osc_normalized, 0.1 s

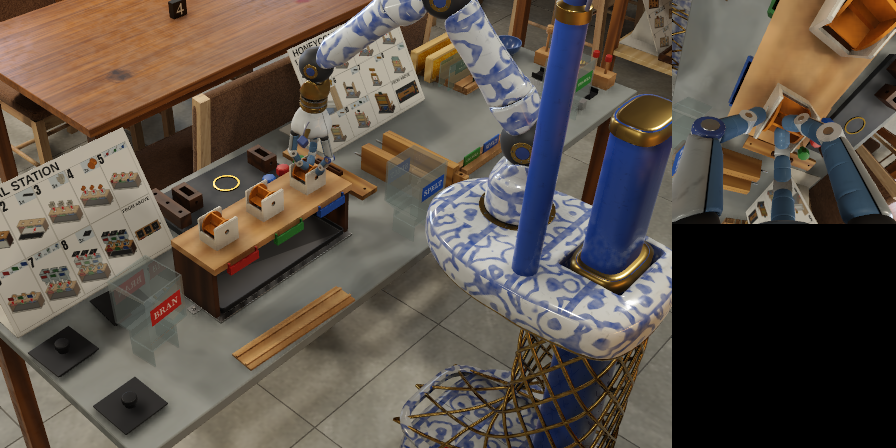R 496 183 213, 6 4 -100, 100 3 6, 15, tips 0 -31 147, 8 2 145, -7 1 145. Base. Camera -670 1358 1342, 53 -58 -62, -73 -68 1

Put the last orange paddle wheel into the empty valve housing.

[0.000, 0.000, 0.000, 0.000, 0.000, 0.000, 1.00, 0.000, 0.000, 0.000, 0.025, 0.006, 0.012, -0.025, 0.006, 0.013, 0.000, 0.000, 0.000]
